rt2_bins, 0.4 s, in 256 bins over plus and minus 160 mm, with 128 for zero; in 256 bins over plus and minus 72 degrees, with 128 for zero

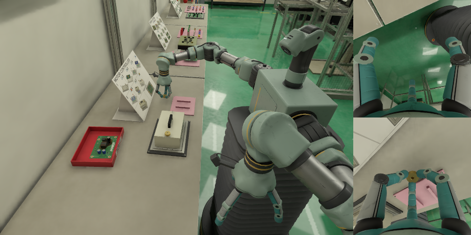R 493 -540 51, 0 0 -100, -97 -25 0, 20, tips 0 -18 146, 17 10 146, -15 9 146. L 299 395 311, 0 0 -100, 0 -100 0, 142, tips 0 82 147, 71 -41 147, -71 -41 147. Base. Camera 492 703 823, -5 -79 -61, -100 5 1

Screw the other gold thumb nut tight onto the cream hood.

0 120 171 145 128 128 156 245 128 128 128 128 128 128 128 128 128 128 128 128 128 128 128 0 128 128 128 128 128 128 128 128 128 128 128 128
